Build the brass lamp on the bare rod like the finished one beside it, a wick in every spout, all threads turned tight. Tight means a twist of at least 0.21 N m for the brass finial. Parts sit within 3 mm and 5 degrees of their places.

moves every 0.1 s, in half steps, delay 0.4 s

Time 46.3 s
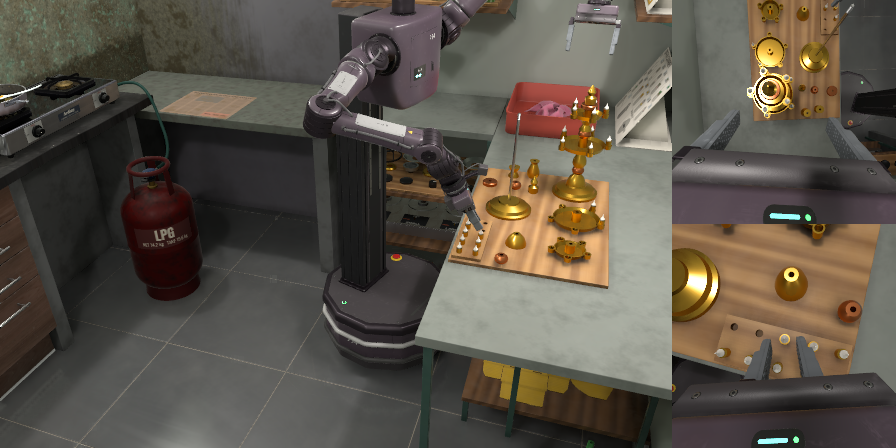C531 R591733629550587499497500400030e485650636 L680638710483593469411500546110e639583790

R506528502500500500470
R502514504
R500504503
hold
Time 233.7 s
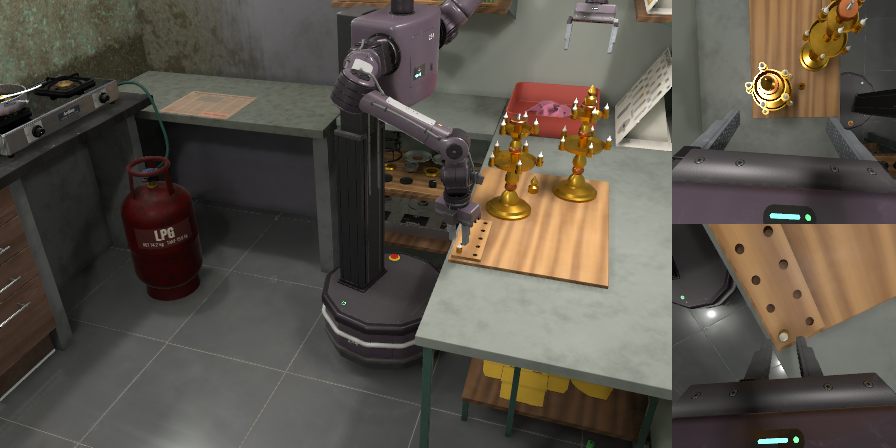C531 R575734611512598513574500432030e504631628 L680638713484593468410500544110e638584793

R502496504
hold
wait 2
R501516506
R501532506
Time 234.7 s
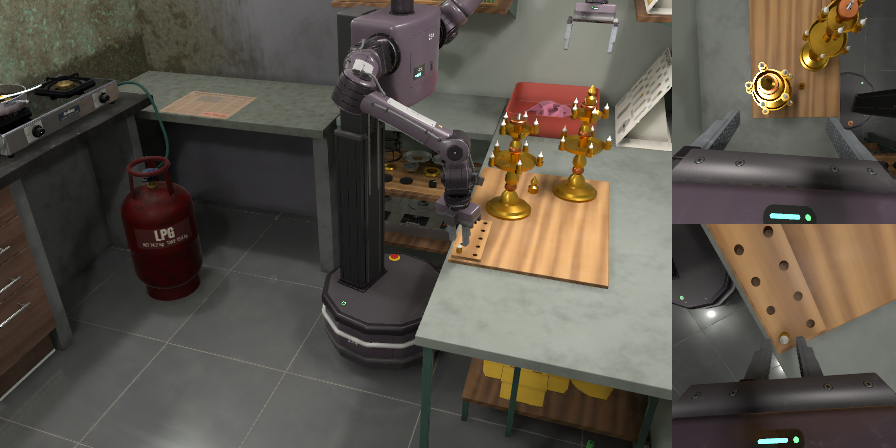C531 R575737612512598513574500432030e505632627 L680638714484593468410500544110e638583793

hold
hold
hold
hold
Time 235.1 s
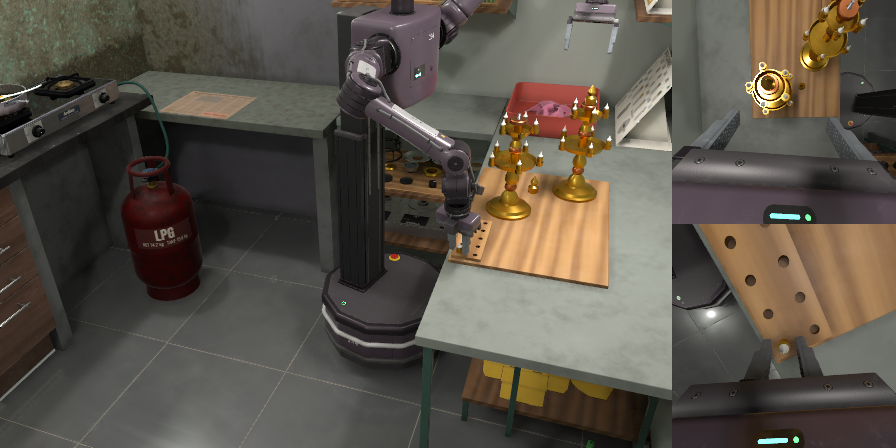C531 R576743612512598513574500433028e508634627 L681638713484593468410500544110e638584793

hold
R500480503
R501460506
R509442515
R518430525
R531420538
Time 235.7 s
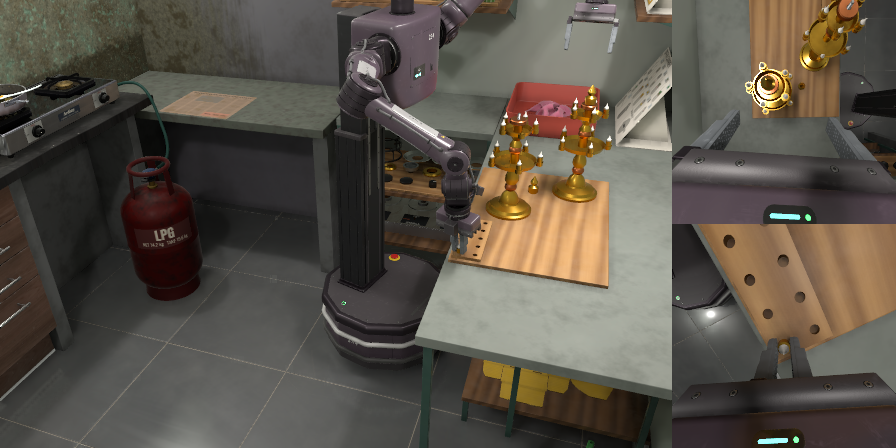C531 R576743612512598513574500432015e508634627 L681638713484593468410500544110e638583793

R539414547500498500500
R543412551
R543412551e533466501
R545414553502498501500e540462502
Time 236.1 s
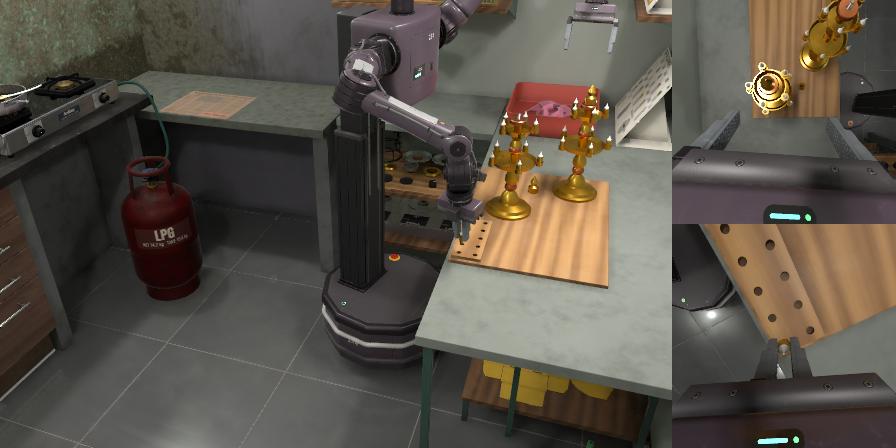C531 R578731614512598513574500432015e505631627 L680638713484593468410500544110e638583793

R546416551500496500500e541464503
R548418552e546456507
R549418554500496500500e549444512
R551418555e554436519
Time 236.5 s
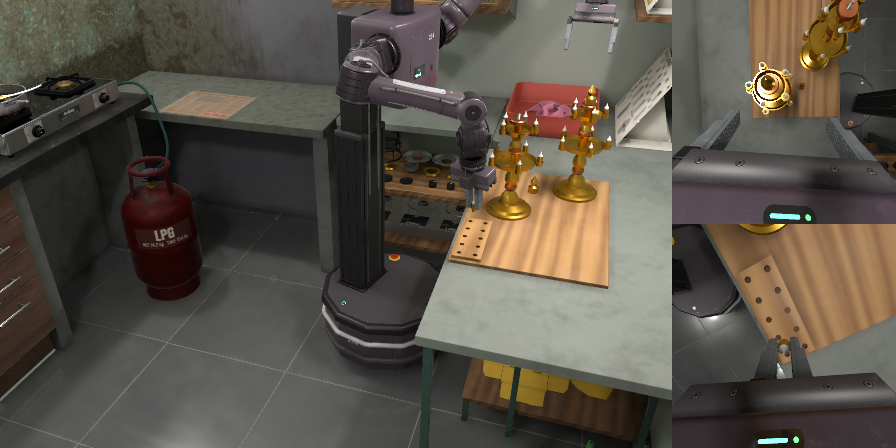C531 R587713625512598513574500433015e508625628 L681638714484593468410500544110e638584793

R552422556500496500500e552440522
R554426557501494498500e557440529
R557430560501494498500e561446533
R561440561500494500500e566448539
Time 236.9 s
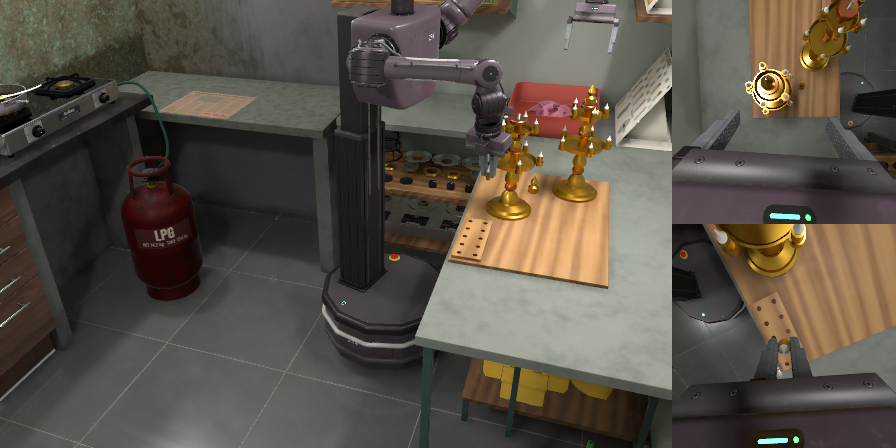C531 R598695636511599513576500435015e516615629 L681638713484593468410500544110e638584793

R562452559500494500500e568454543
R553472549e557472534
R538490536501498498500
R519500518501498498500
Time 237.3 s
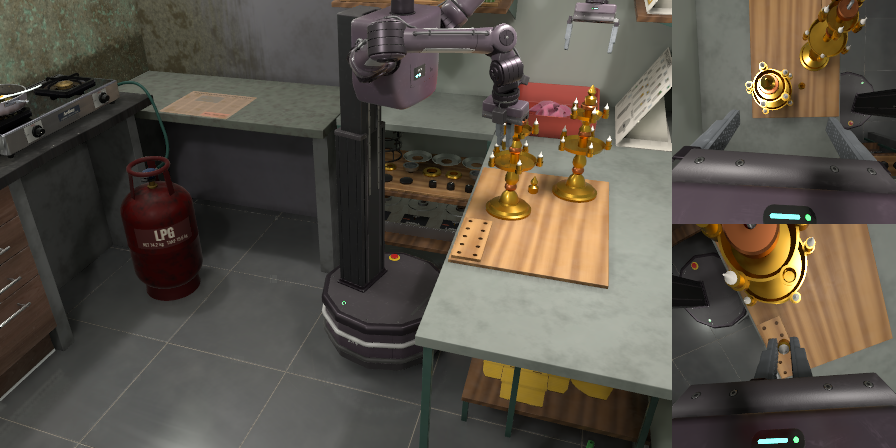C531 R610678648511598513578500438015e527602635 L681638714484593468410500544110e638584793

hold
hold
hold
hold
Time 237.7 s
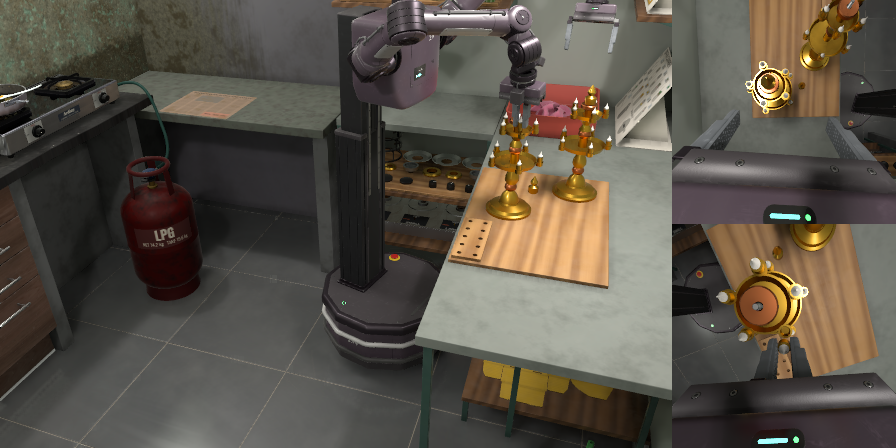C531 R622672659510599514580500440015e539595642 L681638714484593468410500544110e638584793

hold
R497498500
R496498499
hold
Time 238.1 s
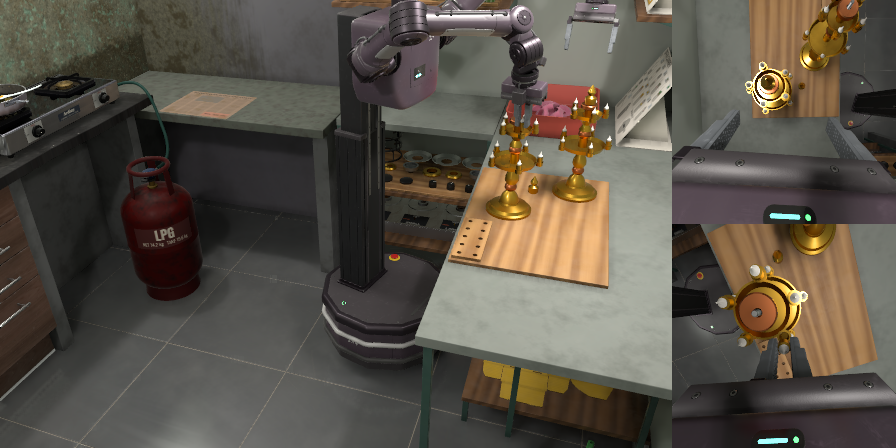C531 R623672659510598514581500441015e540595642 L681638714484593468410500544110e638584793

hold
hold
R502500504
R504502508
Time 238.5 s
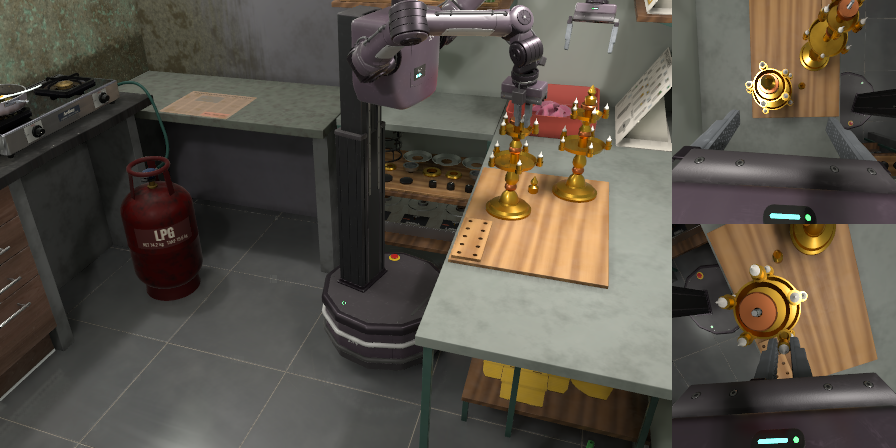C531 R622672659510598514581500441015e539595642 L681638714484593468410500544110e638584793

R502508507
R499516504
R497520500
R497520500500500500510
R497514500500500500509
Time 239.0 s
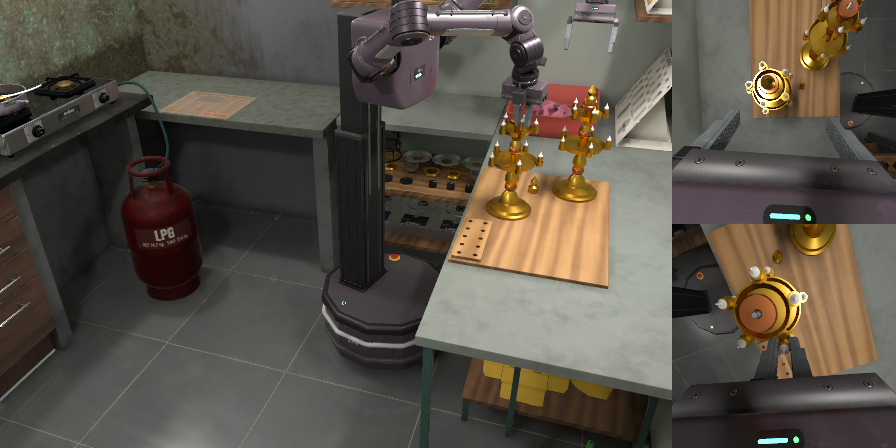C531 R623672660510598514581500441015e540595643 L681638714484593468410500544110e638584793

R497506500
R496502502
hold
hold
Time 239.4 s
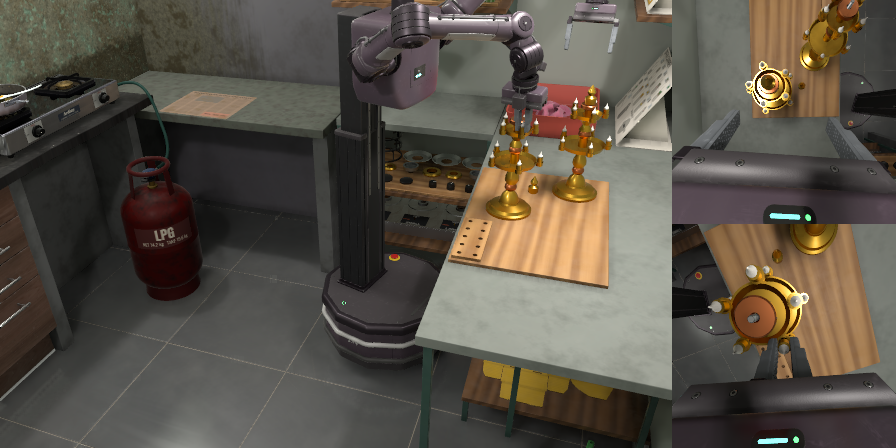C531 R623676660510598514581500441015e541597642 L681638714484593468410500544110e638584793

R499498502
hold
hold
hold
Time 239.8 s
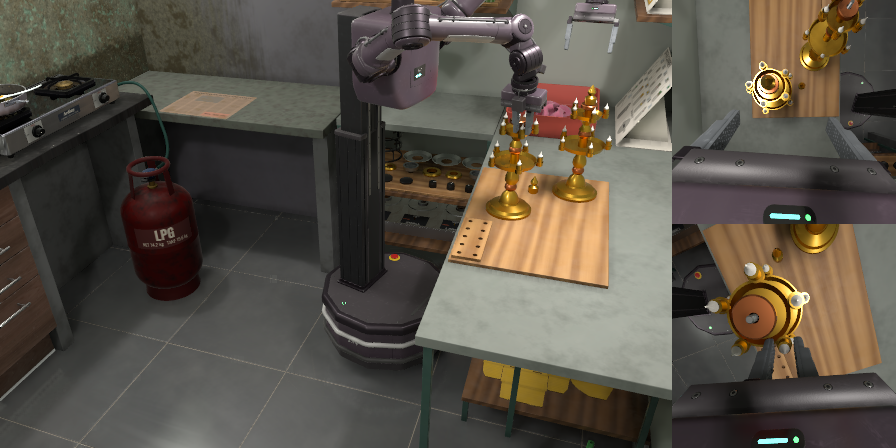C531 R623677660510598514581500441024e541597641 L681638714484593468410500544110e638584793

R494478498
R494454495500500500508
R497442500498502499500
R502444510497506497519
R517454532494516492500
R535468558492526488524
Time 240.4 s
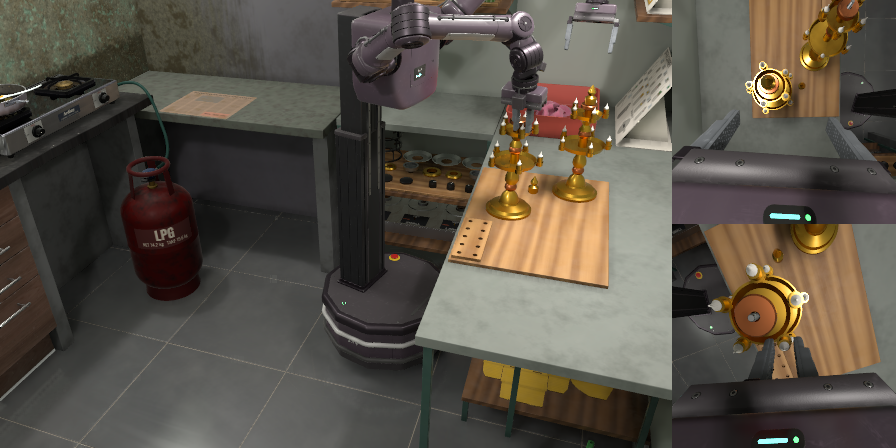C531 R623674660510598514581500441024e541597642 L681638714484593468410500544110e638584793

R547490578491536482500
R551512589492546478500
R545532589495552475500e549510520
R540548587499554473500e556514523
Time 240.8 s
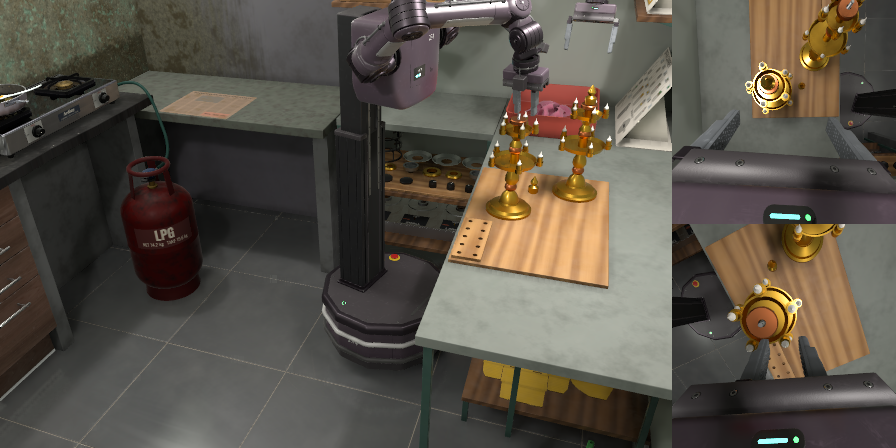C531 R626663664516598510575495434043e540592645 L681638714484593468410500544110e638584793

R533562579503554471500e564522527
R528572570503554471500
R521580559504554473500
R516588552506554471500
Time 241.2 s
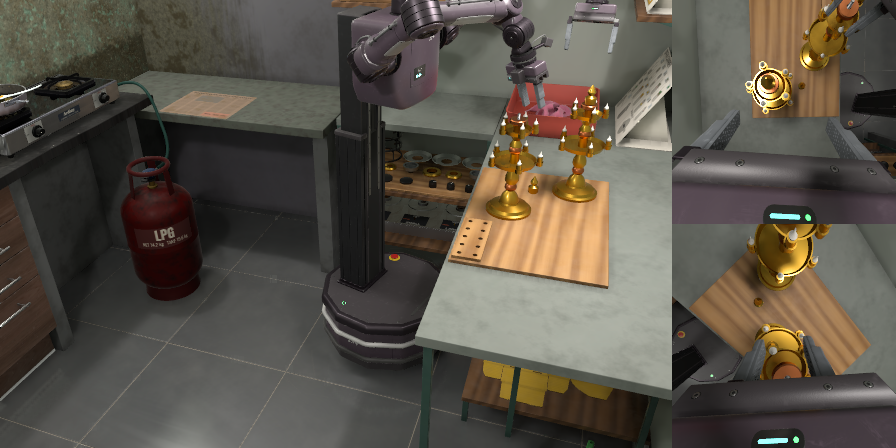C531 R637668683532595496546481413048e548593648 L681638714484593468410500544110e638584793

R512594541507552469500
R509598530507550469500
R505600519507546469500
R501602511506542471500e558574561
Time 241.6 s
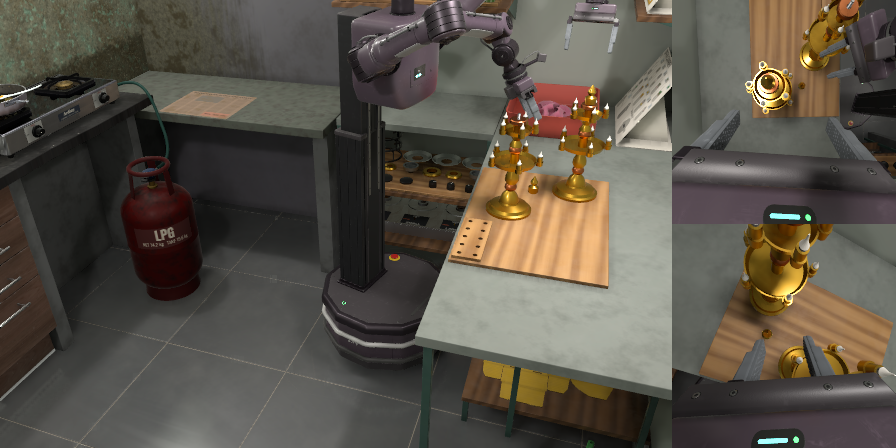C531 R643684698547587482503478403048e564598656 L681638714484593468410500544110e638584793

R498602499507538472500e547576557
R496596492506534474500
R496576486505524478500
R496552486504516485500e508556506
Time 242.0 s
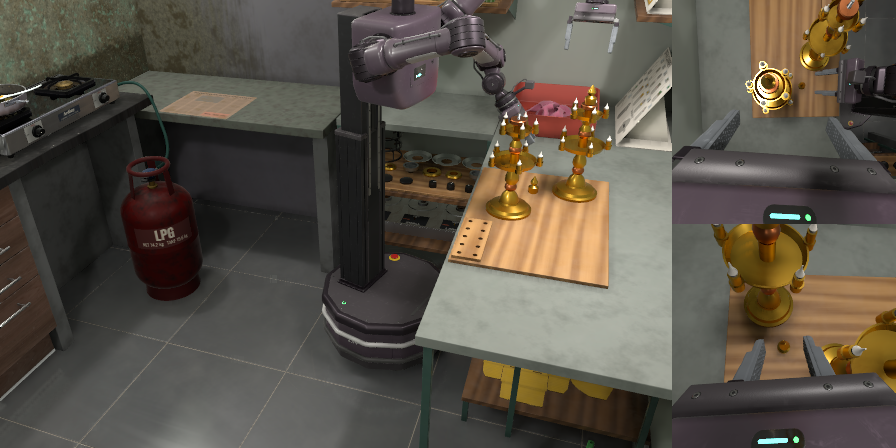C531 R646707704555576467464486408048e580612669 L681638714484593468410500544110e638584793

R495526491504508493500e502534494
Re501514493
hold
R497498500
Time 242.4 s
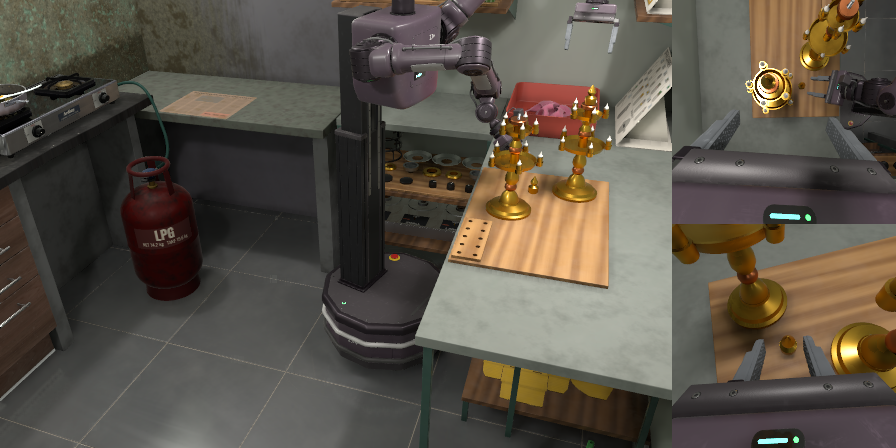C531 R646726702560568457443498418048e588628679 L681638714484593468410500544110e638584793

R500500500
R504514495e499520492
R508530491e493540484
R514548486e489558478
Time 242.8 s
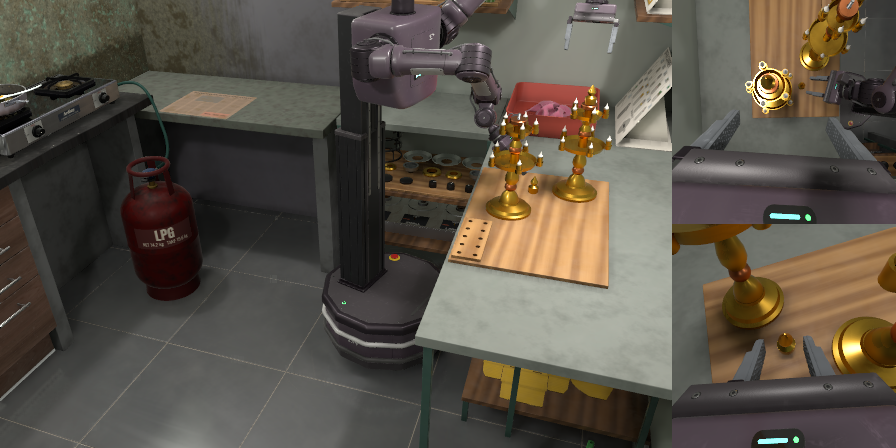C531 R645728702560567456441500419048e588632678 L681638714484593468410500544110e638584793

R517556486e487562481
R511550486e486554483
R508534491500500500460e487542487
R504518495500500500460e490528490
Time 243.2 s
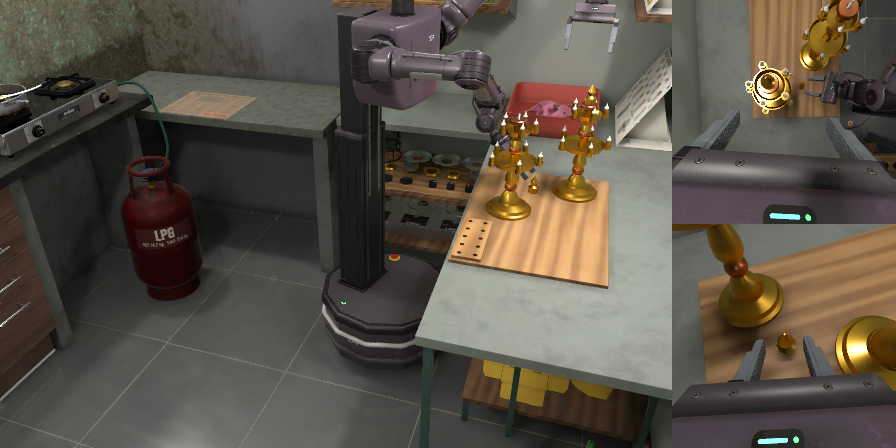C531 R648733700560567456441500419048e588637677 L681638714484593468410500544110e637584793

R500508497500500500460e494516492
R498502499501500498460
R498500499501500498468
hold
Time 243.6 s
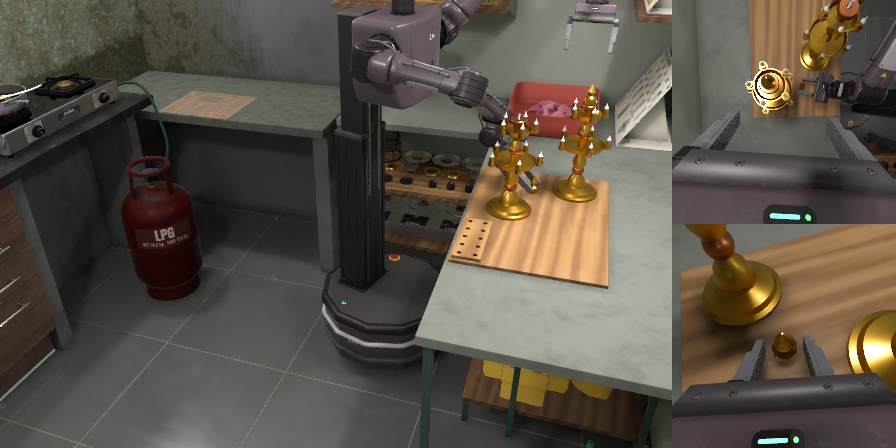C531 R651743698559567456441500420048e585648673 L681638714484593468410500544110e638584793

hold
hold
hold
R497480500500498500500
R496456502
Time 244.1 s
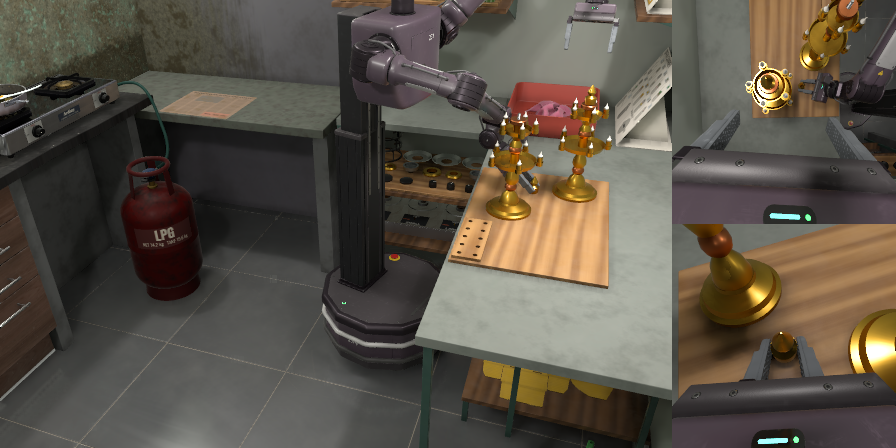C531 R651744698560567456441500420031e584650672 L681638714484593468410500544110e638584793

R492428504498494499500
R482410506498488499500
R477400509500486500500
R472398508500486500500e488434467
R469398506500488500500e488410483
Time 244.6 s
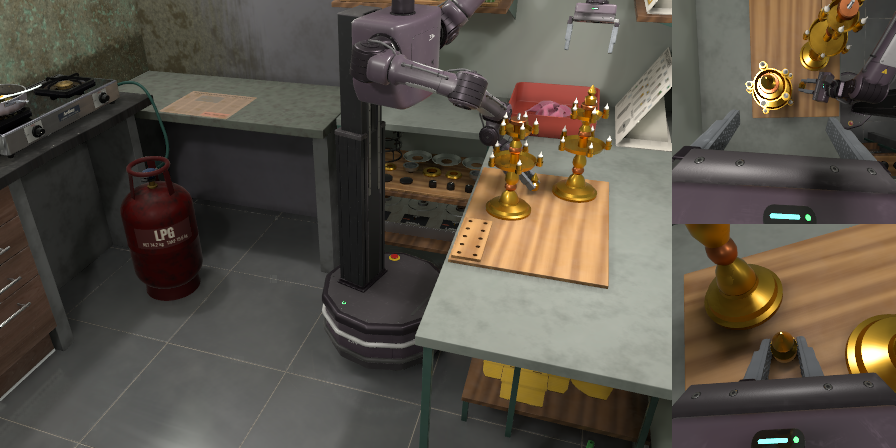C531 R651739698560567457442500419031e584648670 L681638714484593468410500544110e638584793

R468398504500490500500e489384501
R466398500e481374510
R464400494e469372519
R462402487500506500500e457374524
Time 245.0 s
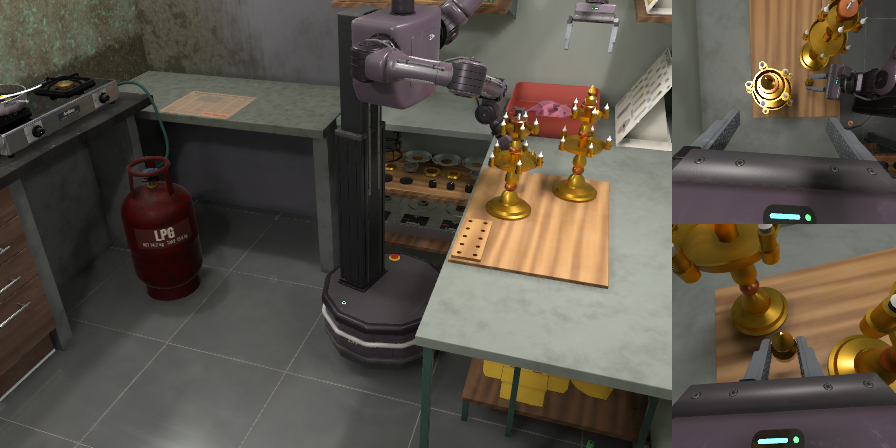C531 R647719699564567463450500413031e581636663 L681638714484593468410500544110e638584793

R463402479500510500500e444378527
R462402471500514500500e431386526
R461406463500516500500e419394526
R464414455500514500500e408410520
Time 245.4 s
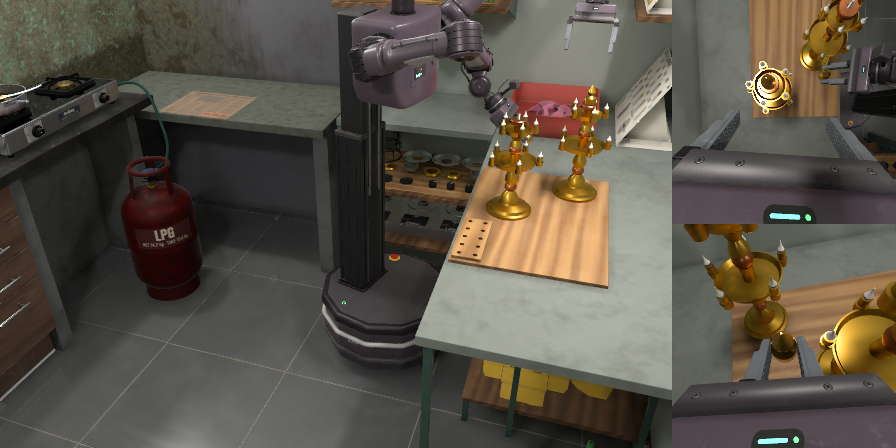C531 R640697699566567466454500411031e577609664 L681638714484593468410500544110e638584793

R467422452500512500500e414440497
R472438456500508500500e434472476
R481458463500506500500e455490473
R491480480e479498485
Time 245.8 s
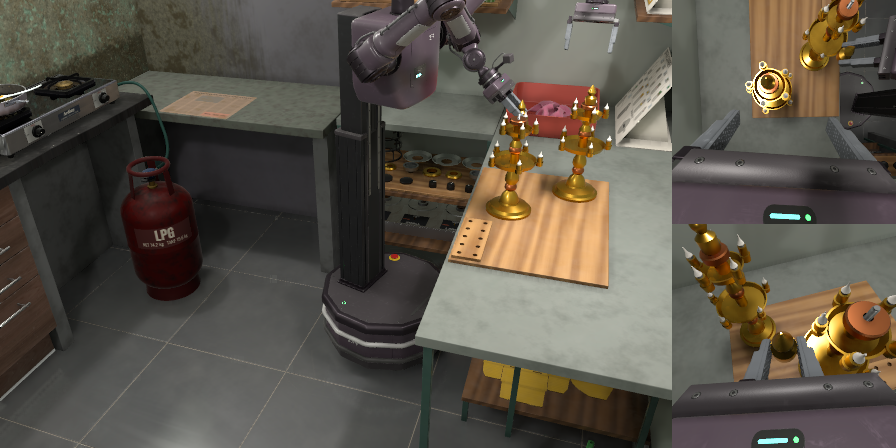C531 R632676693563567460446500416031e562584670 L681638714484593468410500544110e638584793

R497494495500500500500
hold
R497498503
R496498499
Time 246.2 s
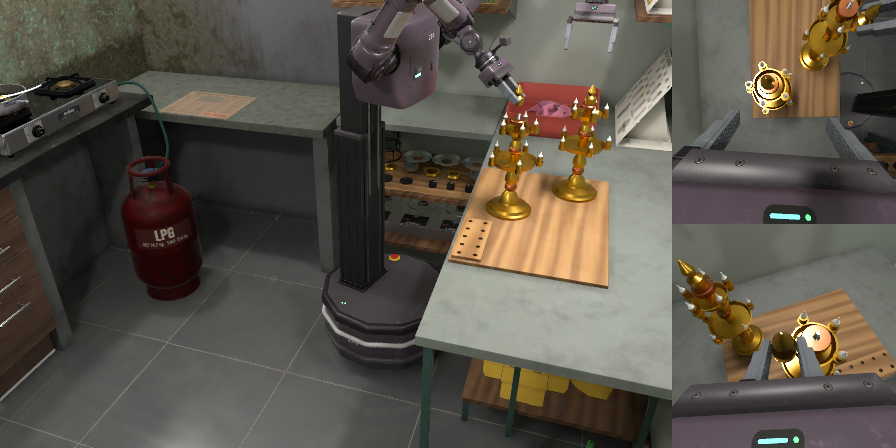C531 R626663684560567456441500419031e546575668 L681638714484593468410500544110e638584793

R493496476
R491496454
R489498444
R490502450
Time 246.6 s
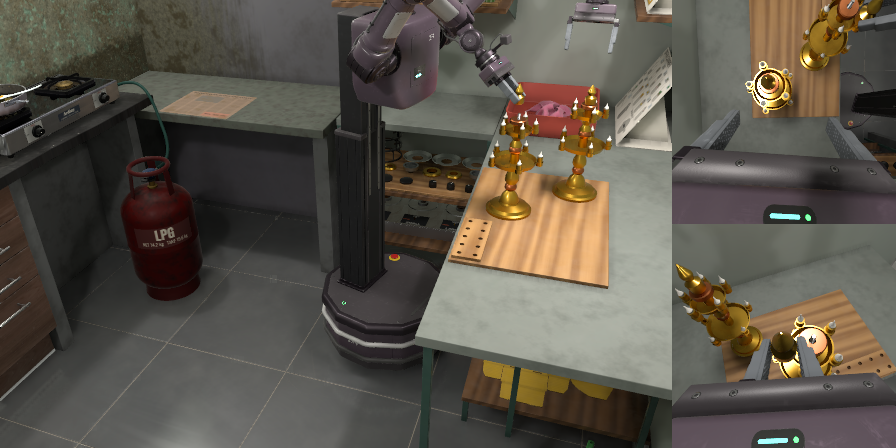C531 R626662683560567456441500419031e545575667 L681638714484593468410500544110e638584793

R493512471
R495518491
R497520500e516504503
R499522502500500500513
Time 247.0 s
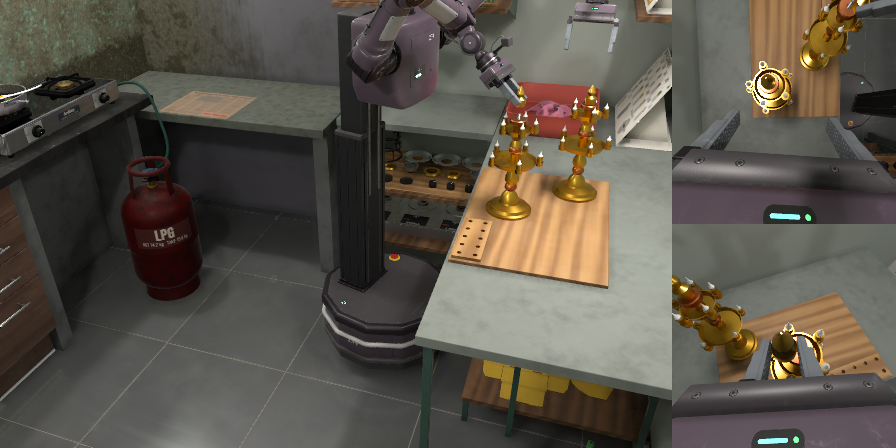C531 R625662675560567456441500419031e540577661 L681638714484593468410500544110e638584793

R497516503
R499508502
R499502502
hold
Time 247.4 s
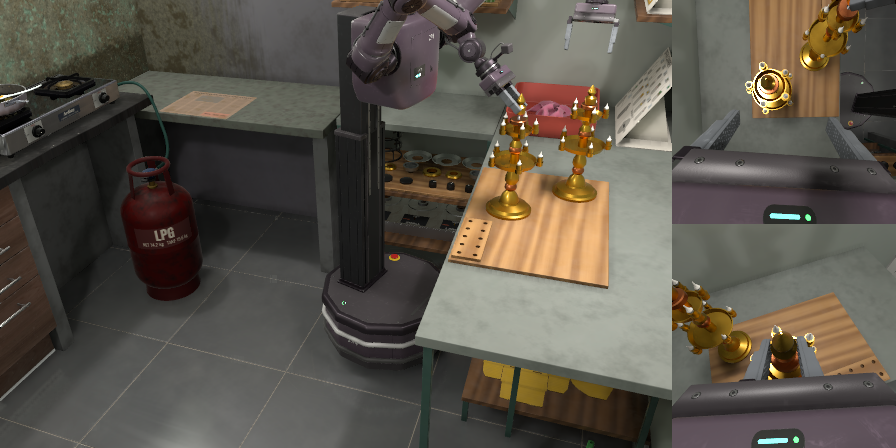C531 R625666671560567456441500419031e540579658 L681638714484593468410500544110e638584793

hold
hold
hold
hold
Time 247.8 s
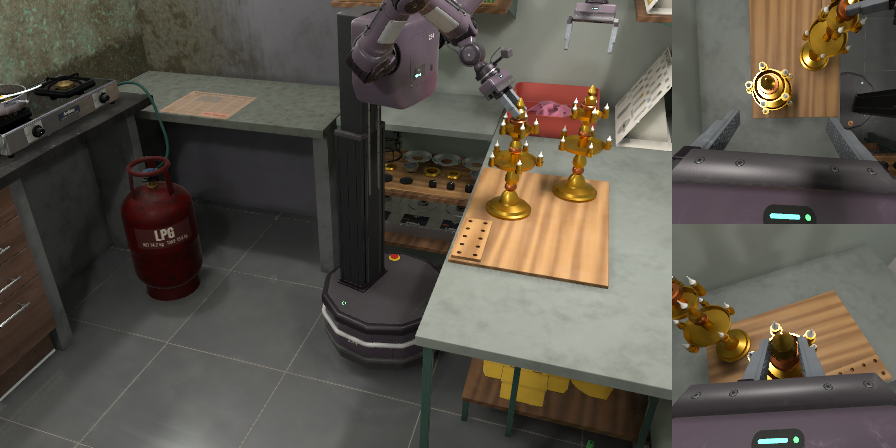C531 R625668671560567456441500419041e541579658 L681638714484593468410500544110e638584793

hold
hold
R496498499
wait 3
R496500502506500508500
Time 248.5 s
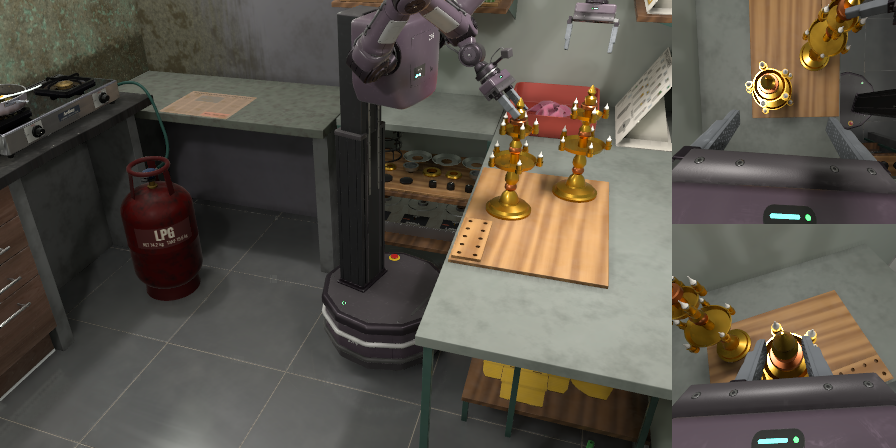C531 R625668671560567456441500419044e541579658 L681638714484593468410500544110e638584793

R496502502513500519500
R497502500516500524500
R496502502518500525500
R496502502520500527500
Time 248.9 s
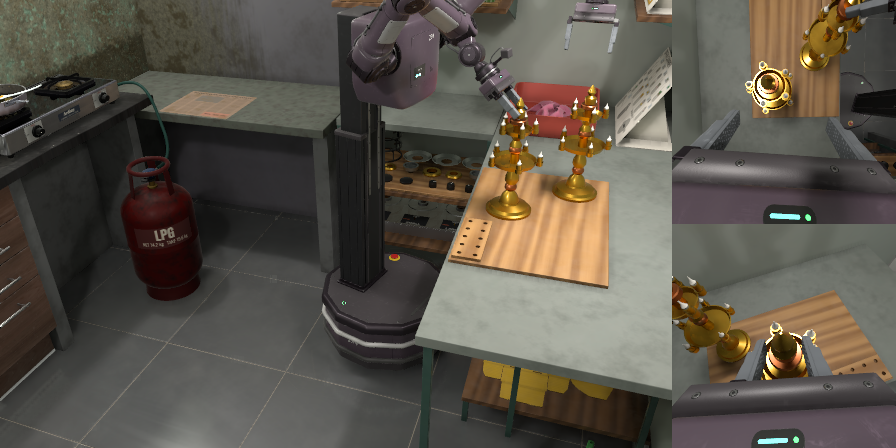C531 R624668671559568457441500419044e541579658 L681638714484593468410500544110e638584793

R496500502520500527500
R496500502520500527500
R495502503520500527500e516506503
R496502502520500527500
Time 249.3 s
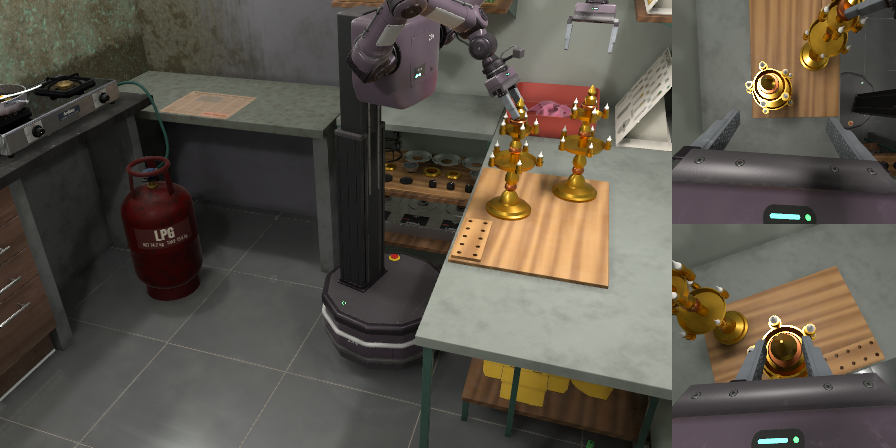C531 R624669671546582466441500419044e539581654 L681638714484593468410500544110e638584793

R496500502520500527500
R496500502520500527500
R496500502520500527500
R496500502518500525500
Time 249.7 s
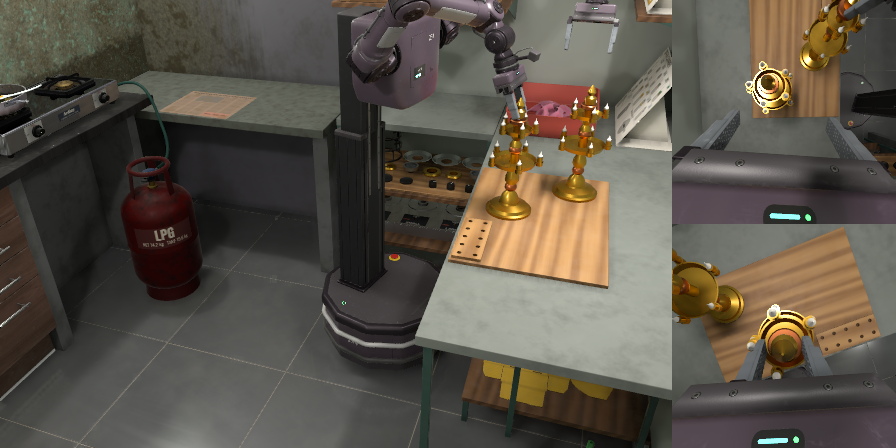C531 R624670672527594480441500419044e540583653 L681638714484593468410500544110e638584793

R495500503515502520500
R496498502508500509500
R494500501503500503500
hold
